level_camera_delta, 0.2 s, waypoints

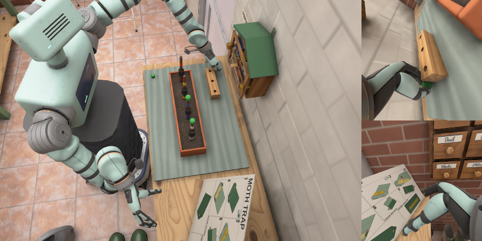R -92 813 102, 74 66 -9, -14 2 -99, 81, tips 13 -10 103, 18 89 104, 3 90 105. L 153 1012 797, 29 94 17, -57 3 82, 14, tips 14 -28 103, 19 -55 105, 5 -55 105. Base. Camera 1857, -2 90 44, 100 2 0

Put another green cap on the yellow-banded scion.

R500500500500500500500 L512465503501510500486t500496499i500503500m500503499 B500500500
